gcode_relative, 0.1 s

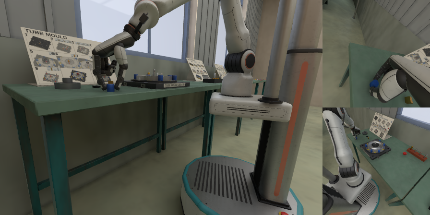R 531 455 846, 0 0 -100, 87 49 0, 11, tips 22 43 176, 22 88 179, 9 62 105, -14 57 94, -30 56 84. Base. Camera 161 920 888, 33 -92 -21, -94 -34 3

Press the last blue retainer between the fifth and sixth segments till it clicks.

G91 G1 X0.0 Y0.0 Z0.0 A0.0 B0.0 C0.0 S0.0
M100 (thumb) 0.5 4.8 -1.3
M100 (index) 0.9 -4.5 -1.6
M100 (middle) 0.0 -0.5 -2.0
M100 (ring) 0.0 0.0 -1.5
M100 (little) 0.5 0.5 -1.6
